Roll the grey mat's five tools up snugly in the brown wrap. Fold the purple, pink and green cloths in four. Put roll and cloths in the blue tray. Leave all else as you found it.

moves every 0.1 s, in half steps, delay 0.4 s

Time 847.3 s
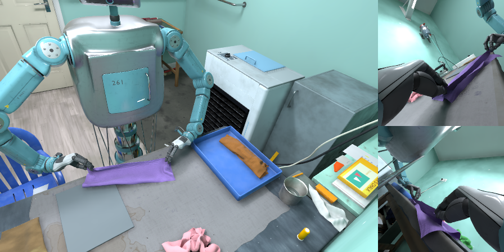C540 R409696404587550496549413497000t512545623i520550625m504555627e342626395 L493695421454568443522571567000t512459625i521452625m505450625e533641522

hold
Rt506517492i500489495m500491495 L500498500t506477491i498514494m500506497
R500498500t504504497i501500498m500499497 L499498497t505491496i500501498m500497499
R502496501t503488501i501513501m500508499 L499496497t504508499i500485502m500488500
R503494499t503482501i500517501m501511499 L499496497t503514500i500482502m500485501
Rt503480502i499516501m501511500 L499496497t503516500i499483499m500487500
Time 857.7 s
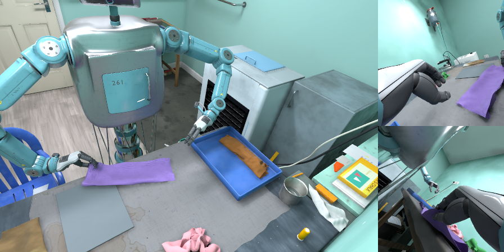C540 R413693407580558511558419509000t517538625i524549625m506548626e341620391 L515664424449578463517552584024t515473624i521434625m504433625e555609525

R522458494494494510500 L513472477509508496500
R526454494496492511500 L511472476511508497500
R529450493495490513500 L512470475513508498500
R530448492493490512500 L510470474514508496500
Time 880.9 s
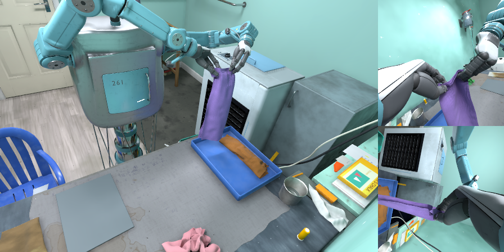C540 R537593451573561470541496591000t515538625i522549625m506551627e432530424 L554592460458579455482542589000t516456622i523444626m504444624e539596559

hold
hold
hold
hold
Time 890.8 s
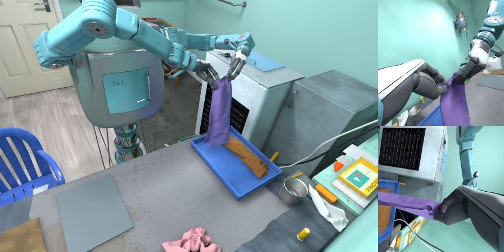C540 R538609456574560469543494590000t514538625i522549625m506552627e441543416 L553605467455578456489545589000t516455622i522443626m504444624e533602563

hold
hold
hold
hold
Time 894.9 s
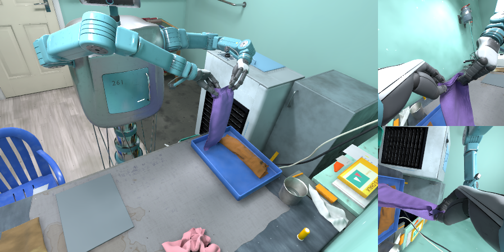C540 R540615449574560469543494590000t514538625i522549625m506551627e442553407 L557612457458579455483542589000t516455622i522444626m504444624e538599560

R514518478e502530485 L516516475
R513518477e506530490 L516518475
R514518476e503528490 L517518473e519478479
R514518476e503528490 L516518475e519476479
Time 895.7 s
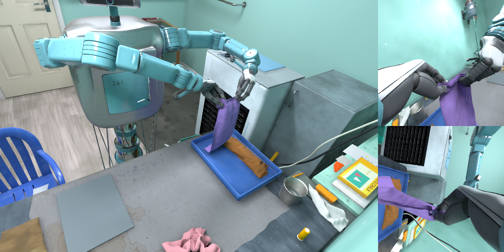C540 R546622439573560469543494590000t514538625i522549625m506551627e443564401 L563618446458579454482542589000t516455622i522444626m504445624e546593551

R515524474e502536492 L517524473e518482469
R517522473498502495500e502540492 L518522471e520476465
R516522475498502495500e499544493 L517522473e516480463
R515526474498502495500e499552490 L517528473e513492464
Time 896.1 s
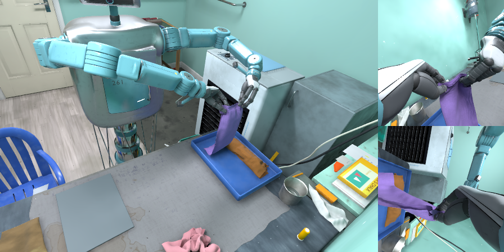C540 R549626435574560469543494590000t514538625i522549625m506551627e444570400 L566622441458579454482542589000t516455622i522444626m504445624e550589546

R516526472499502493500e498552492 L517526473
R516526472499504493500e498556495 L517524473
R516524475499504490500e497554498 L516522475
R515526477499504490500e497556501 L516524475
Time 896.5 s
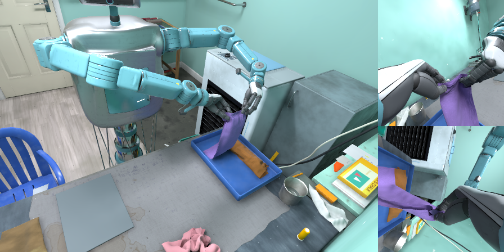C540 R553632429575558467544493589000t514538625i522549625m506551627e445578399 L570627435458579454482542589000t516455622i522444626m504445624e554585538

R516526475499504490500e495556504 L516526475
R515528474497504489500 L515526477
R514526476497504489500 L514524478
R512524479498504492500 L513522482
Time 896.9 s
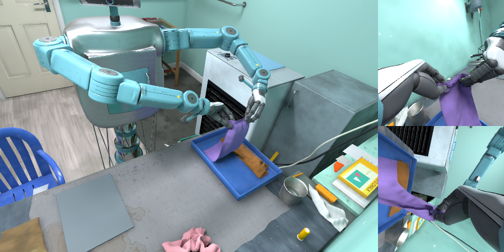C540 R556636424577554466546492589000t514538625i522549625m506551627e444589398 L574632430458579455482542589000t516455622i522444626m504445624e557584530

R509512489498502495500 L509514489
hold
hold
hold
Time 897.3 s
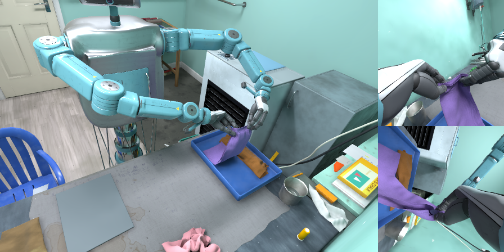C540 R560642418580547462547490587000t514538625i522549625m506551627e444600399 L577638424458579455482542589000t516455622i522444626m504445624e560585522

hold
hold
hold
R500508500e499508497 L502506501e499514506
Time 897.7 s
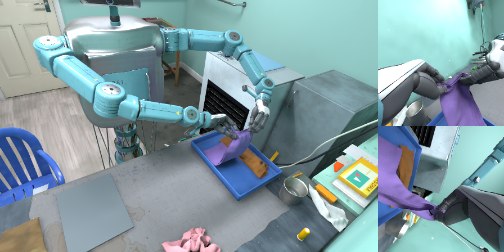C540 R561644416581545461548489587000t514538625i522549625m506551627e444602401 L578640423458579454482542589000t516455622i522444626m504445624e560586520

R500524500e500524496 L502522501e500538509
R501540498e500542491 L502542501e500558509
R501552498502500501500e500554488 L503552499e501564507
R499558497e500560488 L501558498e502568505
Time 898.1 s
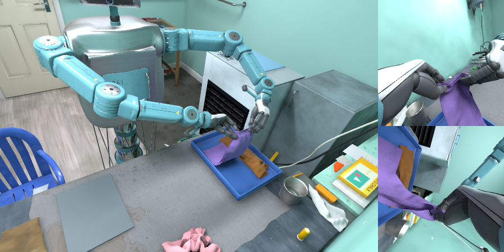C540 R561644416581545461548489587000t514538625i522549625m506551627e444602401 L578640422459579454482542589000t516455622i522444626m504445624e560585520

R498548499e500556488 L500550500e501560507
R500540500e500550488 L501540503e500552509
R499534502e501546487 L501534503e500550509
R500528500e501540482 L500526500e500546512
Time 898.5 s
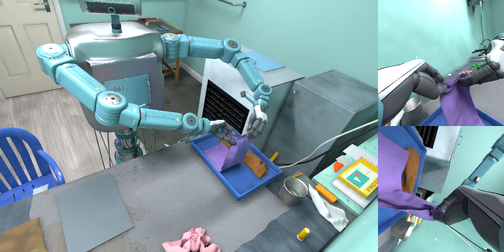C540 R561653416580546462548489587000t514538625i522549625m506551627e444610399 L578649422458579455482542589000t516455622i522444626m504445624e560596521

Re500522484 L500510500e499532511
R498500499
hold
hold
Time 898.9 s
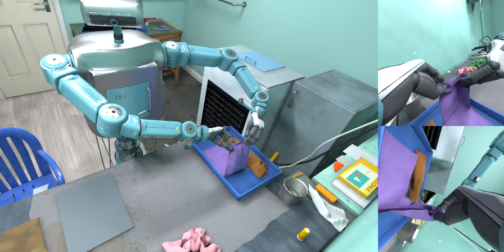C540 R561662416580546462548489587000t514538625i522549625m506551627e444621397 L578658423459579455482542589000t516455622i522444626m504445624e560608522

hold
hold
hold
R496508507497498501500 L496508511
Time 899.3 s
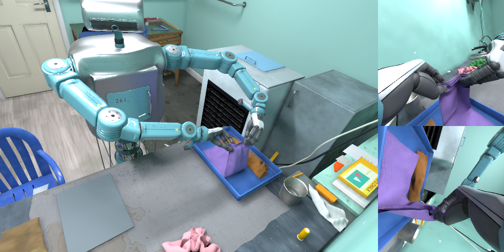C540 R561662416580545462548489587000t514538625i522549625m506551627e444624395 L578658423459579454482542589000t516455622i522444626m504445624e560612524

R495516513495496502500 L492518518
R493522517492494502500 L491522525
R491522516491494504500 L490522526
R491522516491494504500 L488522525
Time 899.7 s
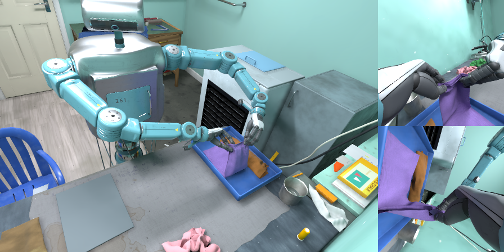C540 R561663416580546462548489587000t514538625i522549625m506551627e444624395 L578658423458579454482542589000t516455622i522444626m504445624e560612524

R490520517493494505500 L488522525
R490522517493494505500 L488522525
R490520517491494504500 L488524525
R492520518491494504500e502506505 L489524524498498499500
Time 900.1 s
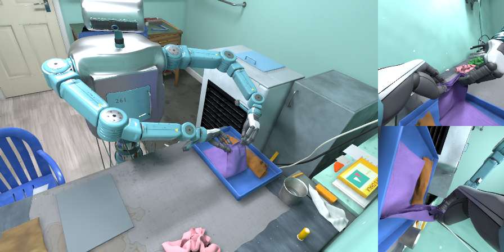C540 R559667420581545463544495590000t514538625i522549625m506551627e445624395 L576663428459579454482542589000t516455622i522444626m504445624e559612527

R492520518493494505500e502508505 L488522525
R492520518493494505500e502506505 L487522527497496496500
R489518519491494504500e502504505 L485522526496496495500
R489518519491494504500 L488522525496496495500
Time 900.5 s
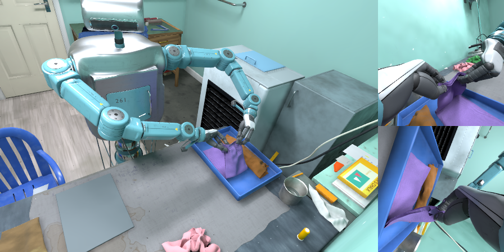C540 R557671424581545464540502592000t514538625i522549625m506551627e446624396 L573668433459579454482542589000t516455622i522444626m504445624e558612531

R489520519492494502500 L486524524496496495500
R490520517492494502500 L485524526497494494500
R490520517491494504500 L485524526495494493500
R490518517491494504500e503504506 L487522523496496495500
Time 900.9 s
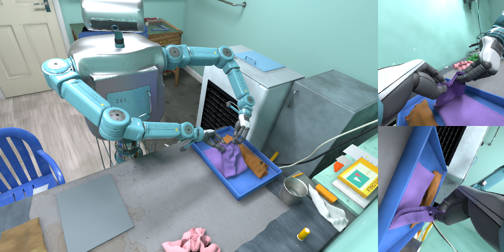C540 R555675428582546464535509593000t514538625i522549625m506551627e446625398 L570672438462578451480545587000t516455622i522444626m504445624e556610535

R491518516492494502500e500510504 L488522521496496495500
R491518511492494502500e500510504 L487520518
R491516511492494502500e502506505 L488518516497498496500
R491516511494496503500e502506505 L490520517497496496500
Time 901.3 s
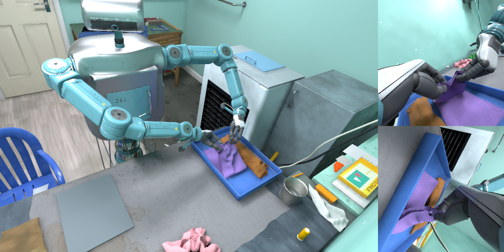C540 R553680432582545465531516594000t514538625i522549625m506551627e447626399 L568677443468578447479549585000t516455622i522444626m504445624e555609538

R491516511494496503500e502508505 L490520517496496495500
R491516511492494502500e502508505 L488520516
R493516512492494502500e501508507 L488520516497498496500
R494516510492496502500e501510507 L490520517497496496500
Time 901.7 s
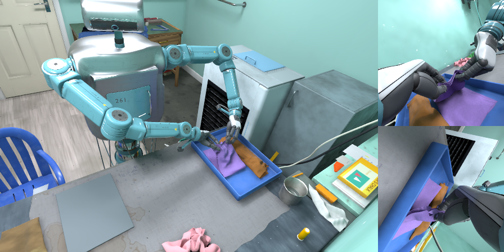C540 R552683435583545466526522594000t514538625i522549625m506551627e447627400 L565682447471578444478551583000t516455622i522444626m504445624e554609539

R492516509492496502500e499510506 L490520517497496496500
R492516509492494502500e499510506 L491520516497496496500
R492516509492494502500 L491520516497496496500
R494516510492494502500 L491520516497498496500
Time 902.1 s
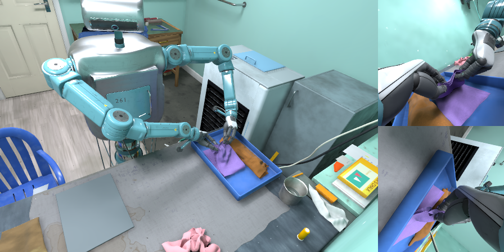C540 R550687438583545467522528593000t514539625i522549625m506551627e447629401 L563686450475577442478554581000t516455622i522444626m504445624e554609539

R495514509493496501500 L494518515497498496500
R496508503496498500500 L497512510
hold
hold
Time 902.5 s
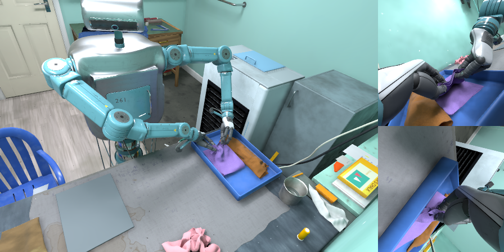C540 R548690440584544468518534592000t514539625i522549625m506551627e447631403 L561690453478576439477556579000t516455622i522444626m504445624e554610539

hold
Rt504525490 Lt502485494
Rt503517493i498492496m498493495 Lt501492497i498511496m500501499
Rt502502498i499506500m498506498 Lt500505501i499500499m500496501
Rt502491500i500515501m498515500 Lt500514502i499493499m500492501
Rt502488501i499515500m500513499 Lt500515502i500492499m500492501
Rt501488501 Lt500512502
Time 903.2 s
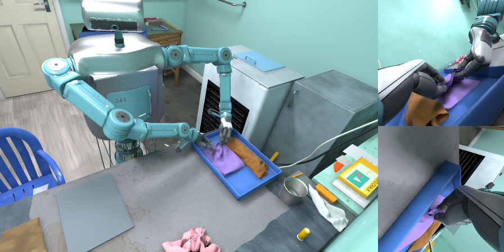C540 R548692441584543468516537592000t514539625i522549625m506551627e447631404 L561692455480576438477557579000t516455622i522443626m504445624e554611539

Rt500495500i499504499m500502499 Lt500505501i500497501
Lt500501500
R499500502e498508499
R493498505e491514495 L497498505m500501500
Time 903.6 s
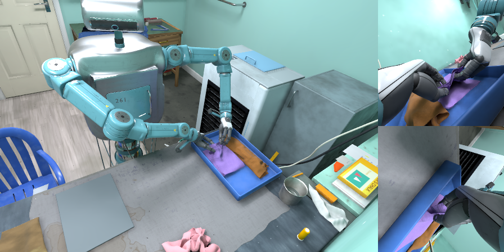C540 R548692441584543468516537591015t515533624i522562626m504563626e447631404 L561692455480576439477557579013t515466624i521438625m504437625e554611539

R486496508e486518492 L495496509
R482494511e484518491 L495494513
R482496511e484522491 L495496513
R483494509e484522491 L495496513
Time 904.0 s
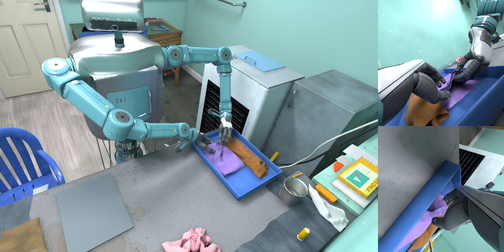C540 R548692441584543468516537592022t515528624i521566625m504566625e447632404 L561692455480576439477557579021t515471624i521435626m504435625e554611539

R482492511e483520493 L495494513
R481492510e483518493 L497490514
R481492510e483518493 L497490514
R483490506e483518493 L498490512
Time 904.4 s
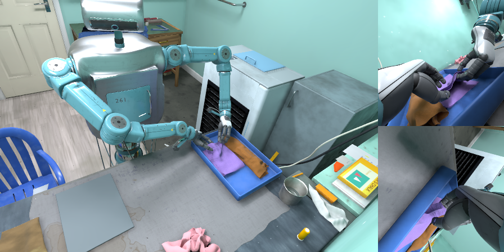C540 R545691443584543468516537592023t515528624i521566625m504566625e444636402 L560691457480576438477557579020t515471624i521435626m504436625e554609540

R481488505e483518493 L497488514
R476484505e479520493 L496482519
R475482507e478522494 L497476521
R484486505e486516497 L499482513
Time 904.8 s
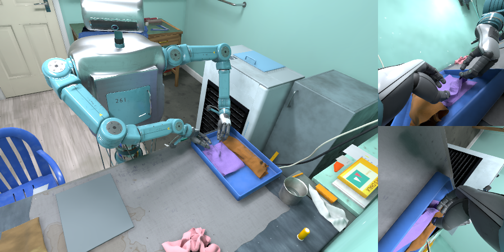C540 R541689445584543468516537591023t515528624i521566625m504566625e440640400 L559689460480576439477557579020t515471624i521435626m504436625e553607542

Re494508499 L500494504
R501500498
hold
hold
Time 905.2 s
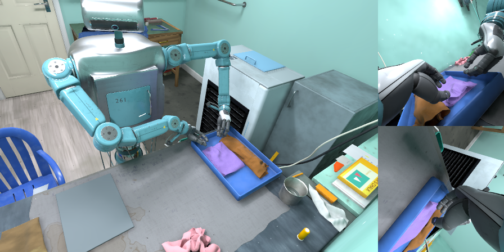C540 R536686446584543468516537592023t515528624i521566625m504566625e436644399 L558685464480576439477557579020t515471624i521435626m504436625e551603544

hold
R489482491503502499500t500498500i500502500m500502500e484510491 L500480500502500501500t500506500i500494500m500494500
R479466481508506498500e468520484 L501460498506502501500
R469454473510508494500e461518476 L499448497507502499500
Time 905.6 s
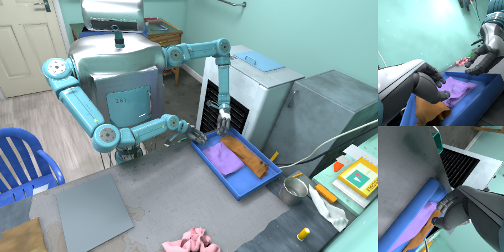C540 R535685446584543468516537592023t515528624i521566625m504566625e435645399 L558685464480576439477557579020t515471624i521435626m504436625e551602545

R467452470510508494500e462508469 L499446497507502499500
R466454467510508494500 L500448496509504500500
R464456462510510494500 L499450493510504499500
R458460453510510494500 L496456486509504496500
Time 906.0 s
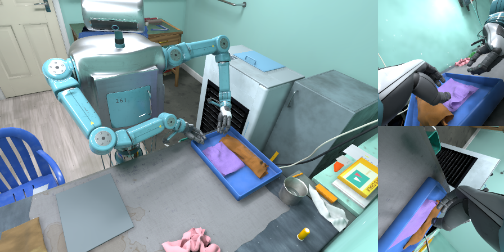C540 R532681444584543467519533592026t515526624i521567625m504567625e432647397 L558679464479578441477555580030t515476624i521430626m504431625e550599546

R451462445509510496500 L494462478509504496500
R446464433507512495500 L489464462511504492500
R445464426507512495500 L485466446513502489500
R444466420507510495500 L482466430512502486500
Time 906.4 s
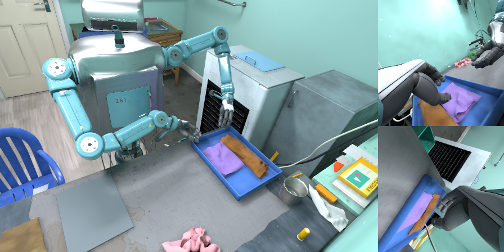C540 R525671436584542465526525593026t515526624i521568625m504568625e423648390 L558669463479582446480550584032t515476624i521429626m504430625e546589550

R446468421507510495500 L478470421511502485500
R450474426506510497500 L477476418509502484500
R454478431506508497500 L476480420508502486500
R463484440504506497500 L479482431505500487500
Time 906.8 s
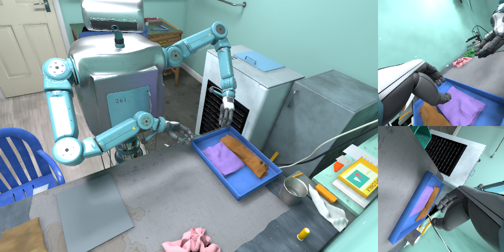C540 R513663421582542461534519592026t515526624i521568625m504568625e409647381 L556661454483587454484543589032t515476624i521429626m504430625e545585549

R473490457501506498500 L486488448503500490500
R480492470501504498500 L490490460502502492500e518526480
R482494474503504499500 L491494463502502492500
R483494472 L489492462502500492500
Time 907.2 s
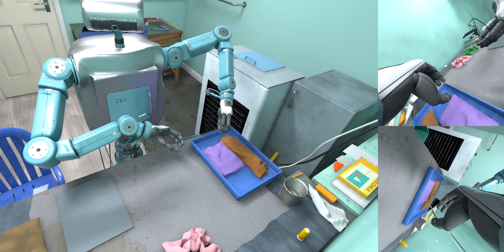C540 R502658406581541458541513590026t515526624i521568625m504568625e393642374 L551657438492592461490538592032t515476624i521429626m504430625e550588543

R482494474501502498500 L491492463502500492500e505630498
R481494473501504498500 L492494466501500494500e493668492
R478494469503504499500 L487496463504502493500e491652463
R477494464503504499500 L483494453505504491500e497612436
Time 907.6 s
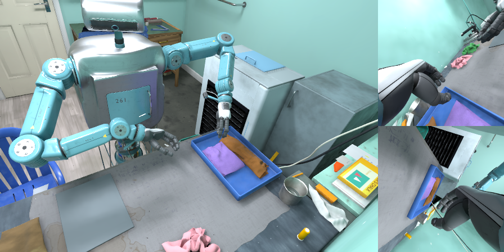C540 R498656399580541456543512589026t515526624i521568625m504568625e385638371 L549655429497593463493536593032t515477624i521429626m504430625e555594537

R473494462501504498500 L481494448505502491500
R468494459502506497500 L480498443506502490500
R458492449502508497500 L472498427506504485500
R448494438504510497500 L464498413507506483500
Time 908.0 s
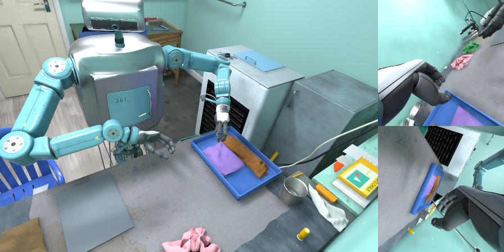C540 R493655393579541455546510588026t515526624i521568625m504568625e379635370 L546654422501594466495534594032t515477624i521429626m504430625e554622534

R446496437504510497500 L459498410508506482500
R448496441504508497500 L460500413510506483500
R451496445502508497500 L460500416509506484500
R453496446502510497500 L458502416506506485500
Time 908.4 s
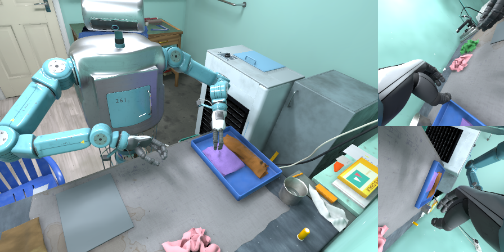C540 R487653385578540452549509587026t515526624i521568625m504568625e369630370 L542654410508595469500531595032t515477624i521429626m504430625e554638515

R453498448502508497500 L458504416504506484500
R453496448502508497500 L457506418506506485500
R454496451502508497500 L455508417506506485500
R457498455504508497500 L454508419506508485500
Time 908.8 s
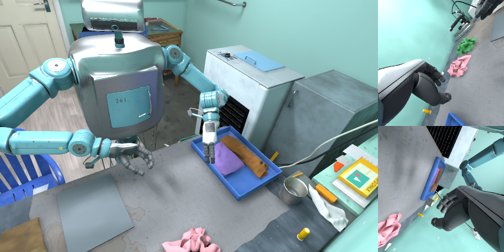C540 R474652371575540447556505583026t515526624i521568625m504568625e356622372 L533654390519595476509523597032t515477624i521429626m504430625e551644489

R457500458501508498500 L454510419504508484500
R458498460501506498500 L454512419503508486500
R458498460501506498500 L453514421504508489500e452470430
R460500461501506498500 L452514422504508489500e450466433
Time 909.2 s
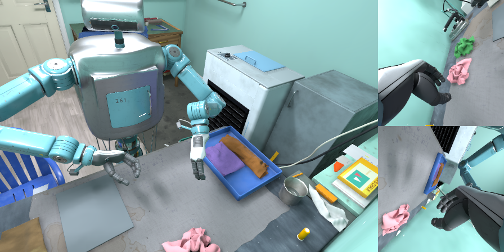C540 R464651360573539443561502579026t515526624i521568625m504568625e347614375 L524655372529593479515517597032t515477624i521429626m504430625e543643468

R462500465499508497500 L453516425502508488500e443468438
R467500472499506497500 L456518432502506488500
R473500478501504498500 L466514446502506492500
R483500486500504500500 L477512464500504496500
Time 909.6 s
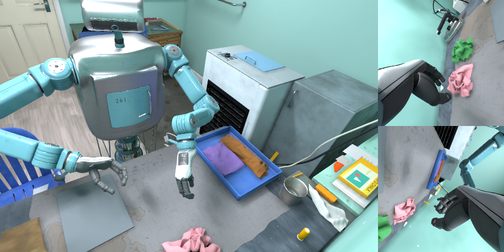C540 R455651351570538440565500576026t515526624i521568625m504568625e340617380 L515657355537591481522511597032t515477624i521429626m504430625e533638452

R492500493500502500500 L491506483499502497500
hold
hold
L500502500
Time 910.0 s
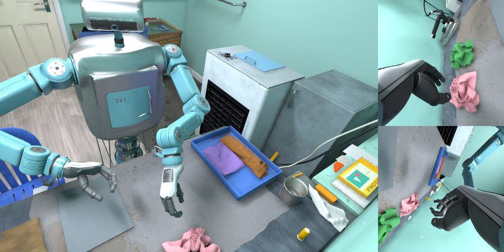C540 R449651346569538438568499574026t515526624i521568625m504568625e336617383 L506660342543588482527507596032t515477624i521429626m504430625e520632440

R502504501 L501506498
R503516499e501534503 L501518498e494530499
R501534498e499568506 L500536500502500501500e490558497
R499552497502500501500e500584509 L500552500e491574495
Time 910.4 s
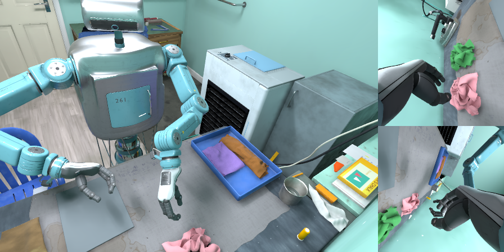C540 R448651345568538437568499573026t515526624i521568625m504568625e336617384 L506661341544588481528507596032t515477624i521429626m504430625e518631439

R501556498e501588510 L501556498e492574498
R500550500e501580510 L500550500e495570497
R500542500e501570507 L500542500e498564495
R500538500e502570508 L500540500e498562495
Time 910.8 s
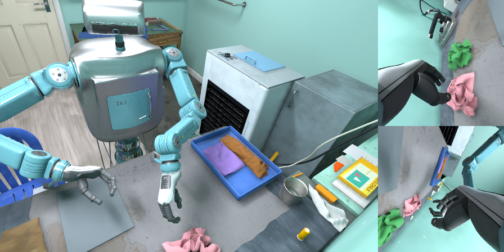C540 R448657345568538437568499573026t515526624i521568625m504568625e336624384 L506667341543588482528506596032t515477624i521429626m504430625e517637439

R500536500e503576511 L500538500e497562494
R499526502e503574511 L500524500e496558491
R499510502498500499500e507558513 L499508502498500499500e494536494
Re506532510 L499498502e494512499
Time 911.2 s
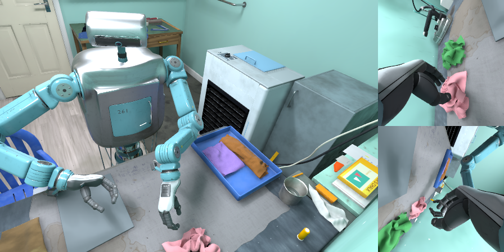C540 R449667345568538438568499573026t515526624i521568625m504568625e336641386 L506677341543588482528506596032t515477624i521429626m504430625e516652438

hold
hold
hold
L491510483t500502500i500499500m500498500e497486489
